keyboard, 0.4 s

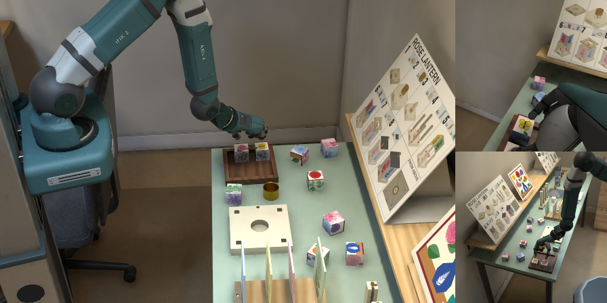R 19 1039 1434, -2 88 48, 100 3 -3, 33, tips 15 14 124, 15 80 125, 6 44 74. Base. Camera 1129, -2 60 80, 100 4 0

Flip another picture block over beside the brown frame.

> d87 f6 s33 i10 e20 j7 x1
